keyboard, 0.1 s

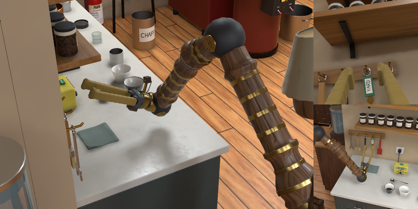R -256 996 1605, -78 -49 -40, -46 0 89, 52. Camera 2160, -1 55 83, 100 2 0

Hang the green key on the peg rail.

> d3 w2
